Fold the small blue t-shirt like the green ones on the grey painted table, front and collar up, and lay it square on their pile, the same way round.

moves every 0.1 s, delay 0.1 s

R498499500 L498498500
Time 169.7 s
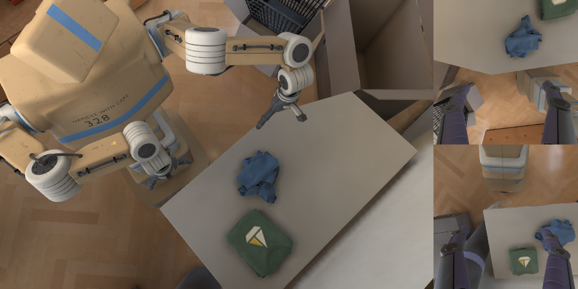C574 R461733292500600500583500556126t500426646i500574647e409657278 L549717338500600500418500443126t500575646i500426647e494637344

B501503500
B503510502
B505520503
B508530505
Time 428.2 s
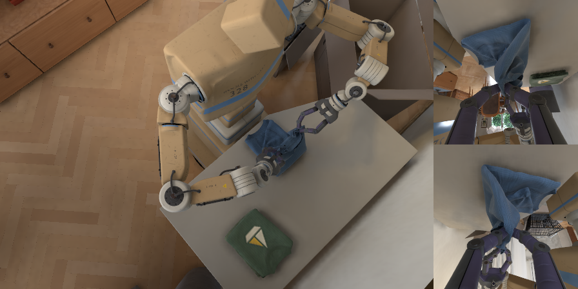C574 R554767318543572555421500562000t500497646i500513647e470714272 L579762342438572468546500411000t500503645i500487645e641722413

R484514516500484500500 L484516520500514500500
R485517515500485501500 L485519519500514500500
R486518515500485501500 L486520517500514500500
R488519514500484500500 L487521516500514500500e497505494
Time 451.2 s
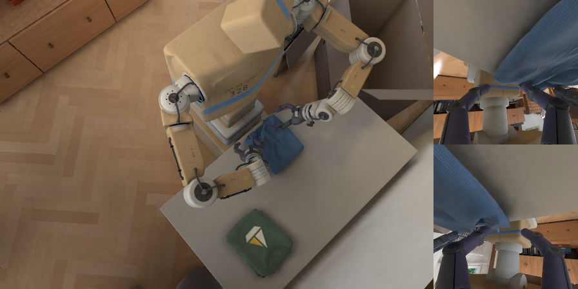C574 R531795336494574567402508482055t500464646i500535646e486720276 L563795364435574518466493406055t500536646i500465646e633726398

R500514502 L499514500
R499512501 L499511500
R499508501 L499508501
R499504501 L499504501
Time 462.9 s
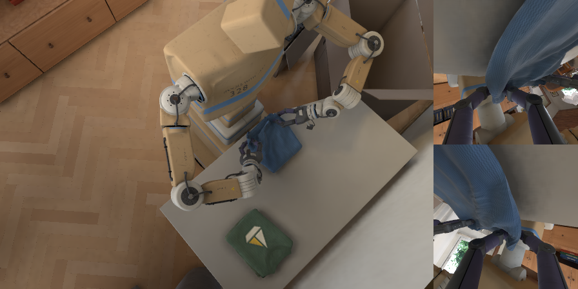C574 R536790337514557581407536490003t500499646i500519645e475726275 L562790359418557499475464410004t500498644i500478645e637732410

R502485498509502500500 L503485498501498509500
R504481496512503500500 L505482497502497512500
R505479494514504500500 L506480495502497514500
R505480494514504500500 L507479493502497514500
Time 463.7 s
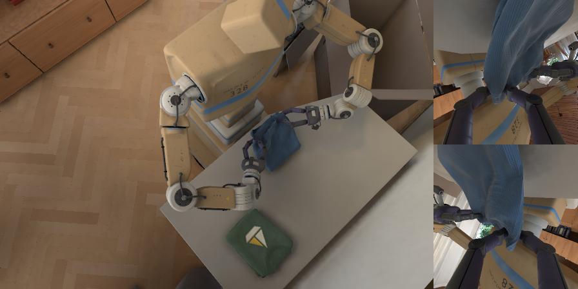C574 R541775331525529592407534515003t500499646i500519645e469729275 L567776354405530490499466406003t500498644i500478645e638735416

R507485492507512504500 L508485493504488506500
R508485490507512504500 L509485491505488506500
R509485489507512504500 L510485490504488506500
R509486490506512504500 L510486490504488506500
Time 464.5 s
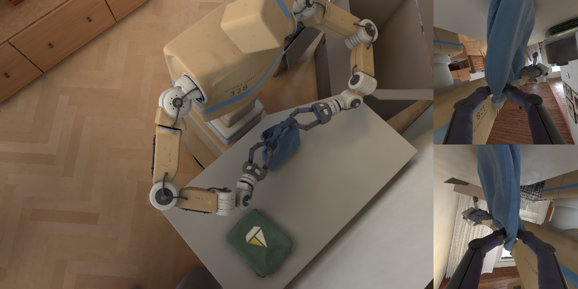C574 R549764322553517583416518551003t500499646i500519645e455734277 L575764344410517461536481409003t500498644i500478645e638740429

R515486484505511503500 L515486484504489506500
R516486483505511503500 L516486483504489505500
R515486483506511503500 L516486483504489505500
R514485483506511503500e497500500 L515485484504489505500
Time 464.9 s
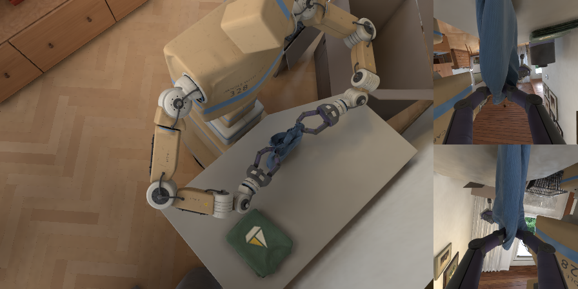C574 R556759314565513575424510564003t500499646i500519645e454735278 L582759336415514448551490414003t500498644i500478645e638741431

R513483485506510503500 L513483486503490505500e501499501
R512480488504508502500 L511481488502492504500
R510477489503507502500 L510477489502493503500
R509477491503506502500 L509476490502495503500
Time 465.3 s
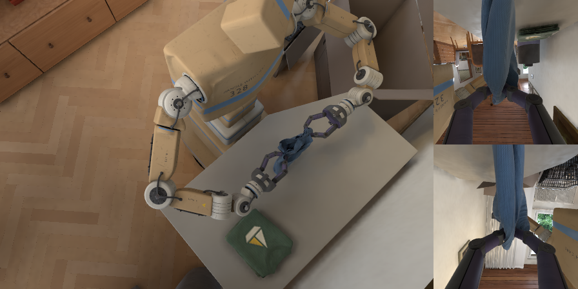C574 R561751307573511567432503573003t500499646i500519645e453734278 L587751330422511439561497421003t500498644i500478645e639740431

R506479494502504501500 L506479494501496502500
R503484497501503500500 L503485497501497501500
R500490499501502500500 L501490500500498501500
R499496501
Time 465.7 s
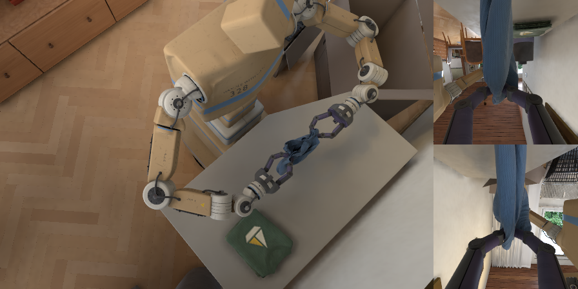C574 R563745305576510564435501576003t500499646i500519645e453733277 L589745328424511436565500424003t500498644i500478645e639739431

hold
hold
hold
hold
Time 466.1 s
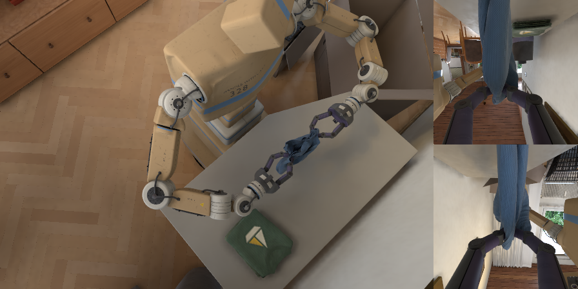C574 R563745305576510564436500576003t500499646i500519645e452733277 L589745328424510436565500424003t500498644i500478645e639739431

hold
hold
hold
hold
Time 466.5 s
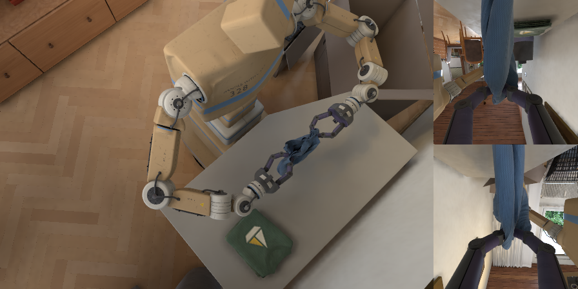C574 R563745305576510564436500576003t500499646i500519645e452733277 L589745328424510436565500424003t500498644i500478645e639739431

hold
hold
hold
hold
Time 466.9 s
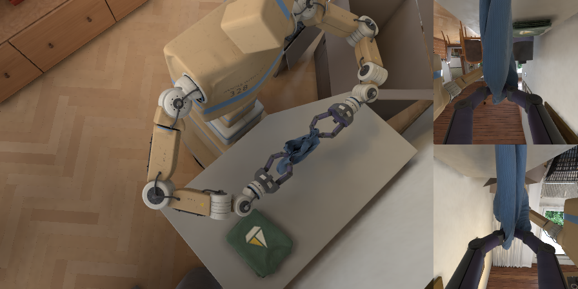C574 R563745305576510564436500576003t500499646i500519645e452733277 L589745328424510436565500424003t500498644i500478645e639739431

hold
hold
hold
hold
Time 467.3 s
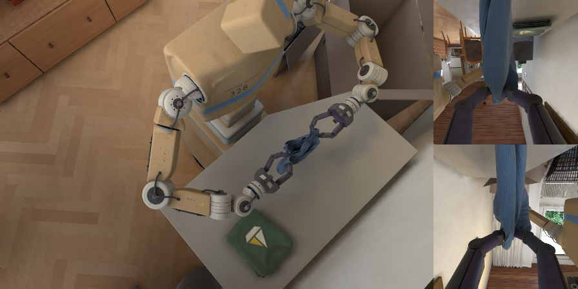C574 R563745305576510564436500576003t500499646i500519645e452733277 L589745328424510436565500424003t500498644i500478645e639739431

hold
hold
hold
B500499500
B500492500
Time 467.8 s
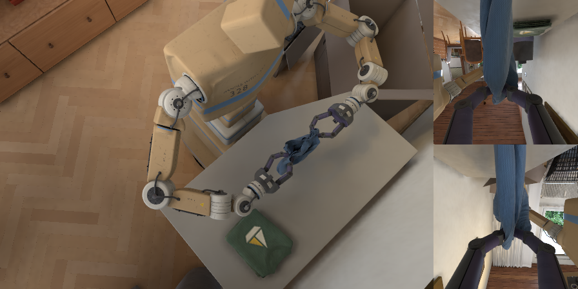C574 R563745305576510564436500576003t500499646i500519645e452733277 L589745328424510436565500424003t500498644i500478645e639739431

B500479500
B500465500
L495498497 B500453500
B500443500
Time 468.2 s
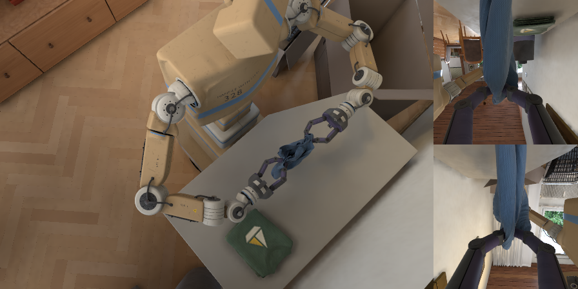C574 R553745297576510564436500576003t500499646i500519645e442733269 L579745319424510436565500424003t500498644i500478645e629739422

B500439500
B500437500
B500439499
B500443499
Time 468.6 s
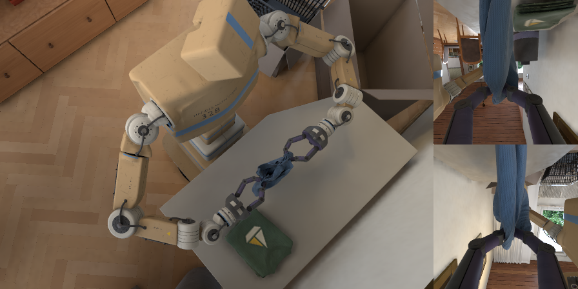C574 R533745280576510564436500576003t500499646i500519645e422733252 L559745302424510436565500424003t500498644i500478645e609739406

B500453500
L501499503500500500500 B500463500
B500478500
B500490500
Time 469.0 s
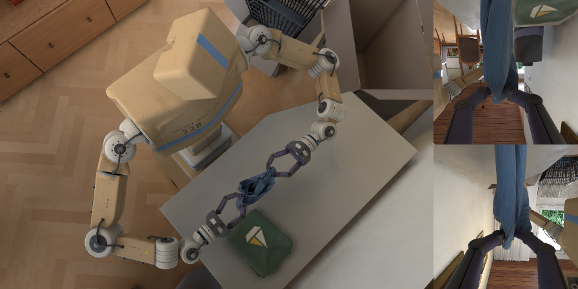C574 R520745269576510564436500577003t500499646i500519645e411733242 L546745292424511436565500424003t500498644i500478645e597739396

hold
hold
hold
hold
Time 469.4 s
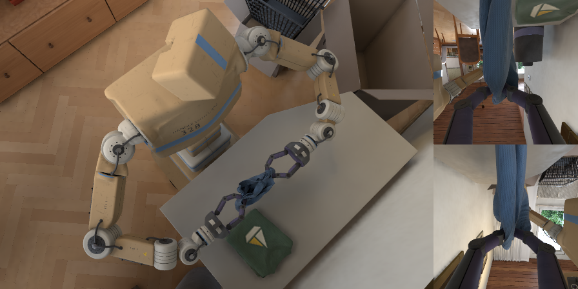C574 R520745269576510564436500576003t500499646i500519645e410733242 L547745292424510436565500424003t500498644i500478645e597739395

hold
hold
hold
R498498498500501500500 L498499498500498500500
R496498493500503501500 L496498495501496500500
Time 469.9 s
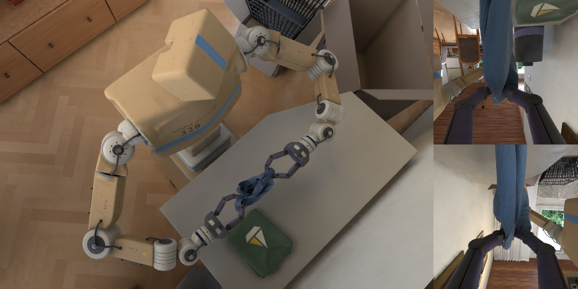C574 R520745269576510564436500577003t500499646i500519645e410733242 L547745292424510435565500424003t500498644i500478645e597739395

R493499489500505502500 L494498492502493500500
R492499486500506502500 L493498490502492500500
R491498484500507503500 L492499488503491500500
R491498484500507503500 L492498488503490500500
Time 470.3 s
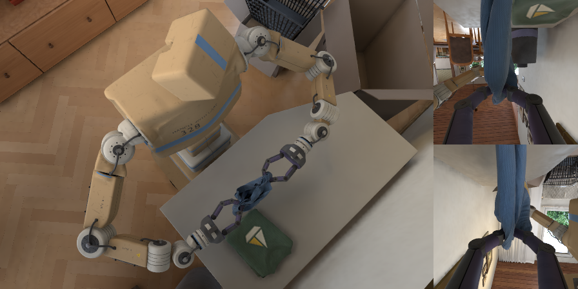C574 R518745264580512558441498581003t500499646i500519645e406732242 L544745288431512429572502430003t500498644i500478645e596741395

R491499484500507503500 L492498488502490500500
R492499484500507502500 L493499488502490500500
R492499484500507502500 L493499488503491500500
R492499484500507503500 L492498488503491500500
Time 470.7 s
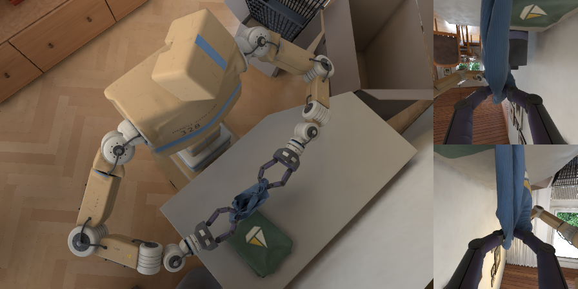C574 R514745255586515549451496587003t500499646i500519645e399729244 L541745281443516420582505443003t500498644i500478645e594744391

R492498484500506503500 L492498489502491500500
R492498484500506502500 L492499489502490500500
R492498484500507502500 L492499489502490500500
R491499485500507503500 L492498488503490500500
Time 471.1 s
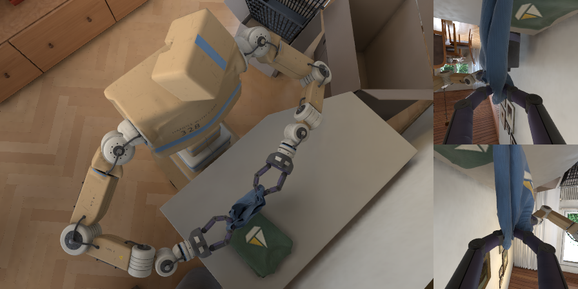C574 R510745248590518541460494591003t500499646i500519645e394727245 L538745275454519413589507454003t500498644i500478645e592746386

R491499485500507503500 L492498488503491500500
R492499485500507503500 L493498488502491500500
R494498488500506502500 L494499491502492500500
R496498492500504501500 L496499494502494501500
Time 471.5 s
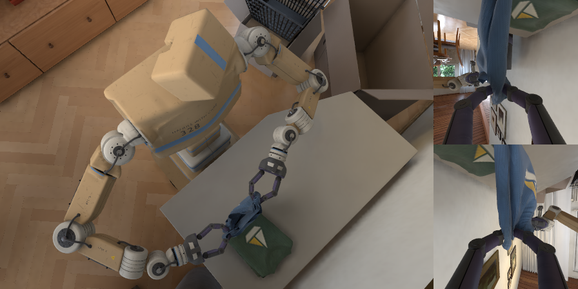C574 R507745242592522533468492594003t500499646i500519645e391725246 L535745271464521409593508465003t500498644i500478645e589748380

R498498496500502501500 L498498498
L499498500500499500500
hold
L500499502
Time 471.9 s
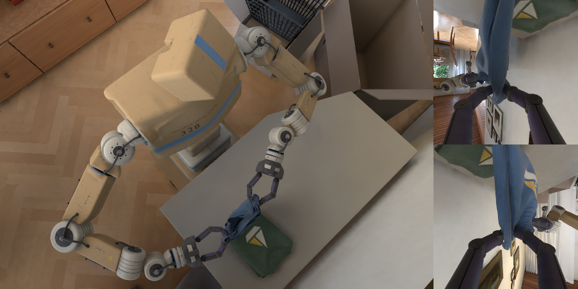C574 R507745240592523531471492595003t500499646i500519645e390724246 L534745269468523408595509469003t500498644i500478645e588748377

hold
hold
hold
hold
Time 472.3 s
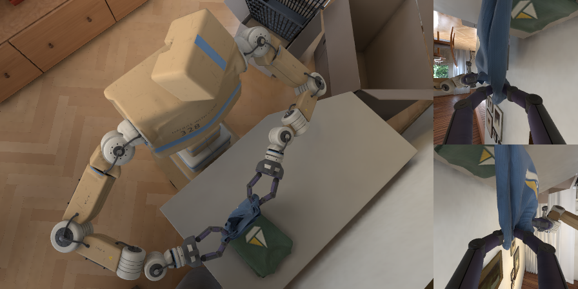C574 R507745240592523531471492595003t500499646i500519645e390724246 L534745269467523408595509469003t500498644i500478645e588748377

hold
hold
hold
hold
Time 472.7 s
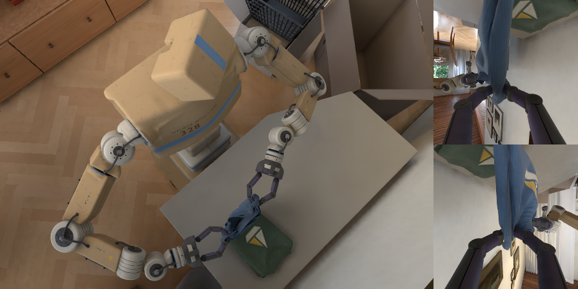C574 R507745240592523531470492595003t500499646i500519645e390724246 L534745269467523408595509469003t500498644i500478645e588748377

hold
hold
hold
hold
hold
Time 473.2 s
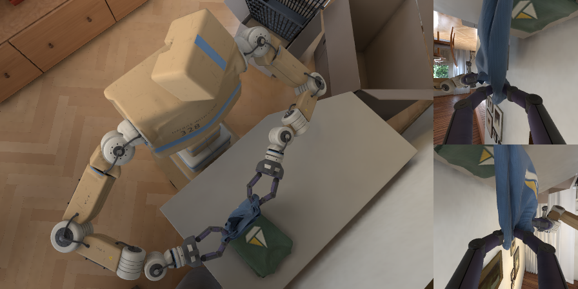C574 R507745240592523531470492595003t500499646i500519645e390724246 L534745269467523408595509469003t500498644i500478645e588748377

hold
hold
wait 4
R500499501 L502499500
R501499500500501500500 L503500499500499500500
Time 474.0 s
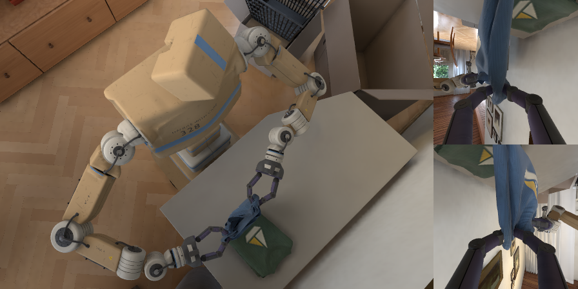C574 R507745240592523531470492595003t500499646i500519645e390724246 L534745269467523408595509469003t500498644i500478645e588748377

R503500499500502501500 L505501498501498499500
R504501498499503501500 L505503498501497499500
R503504498500503502500 L505505498501497501500
R502506499502504502500 L504507499502497502500
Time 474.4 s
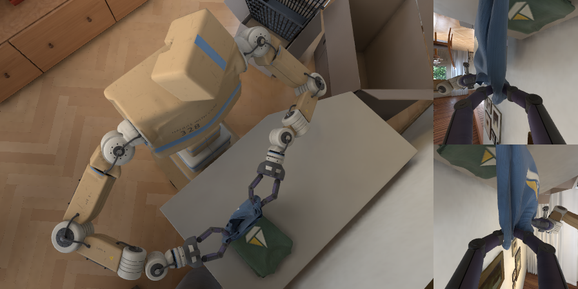C574 R508746239593524528473492596003t500499646i500519645e391725246 L536746268470524408595508472003t500498644i500478645e587749377

R502507500503504502500 L502507500502497502500
R501506500502503502500 L501507500502497502500
R501505500 L501506500501498502500
R500504501501501501500 L501504501
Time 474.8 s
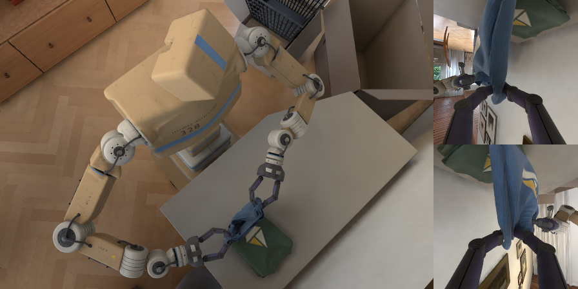C574 R508749238594525525478487597003t500500646i500519645e391726246 L537750267473526407596512476003t500498644i500478645e586751377

R500501501 L501501502500499501500
L500499502
hold
hold
